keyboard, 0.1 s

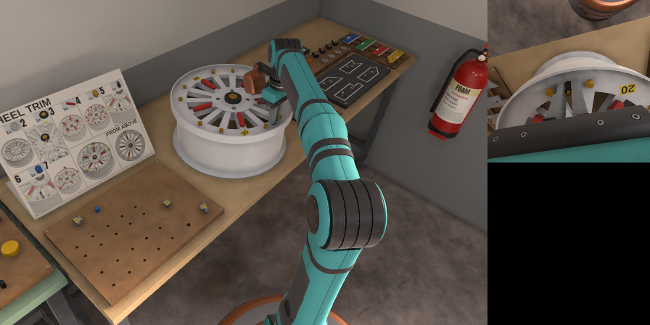R 156 747 972, 0 100 0, -65 0 -76, 11. Base. Camera 919, 6 70 71, 100 -8 0

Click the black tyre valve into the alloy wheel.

> f1 s1 z17
